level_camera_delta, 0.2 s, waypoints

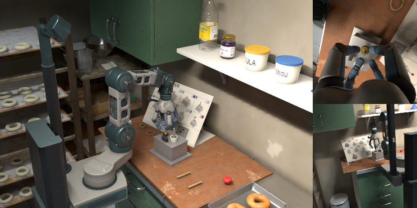R 47 952 1712, 0 100 0, 95 0 31, 42, tips 0 -31 158, 31 0 157, 0 30 157, -16 0 152. Base. Camera 1117, 0 43 90, 100 0 0

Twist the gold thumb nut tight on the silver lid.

R501505500500497500501t500500500i500500500m500500500r487500505 B500500500
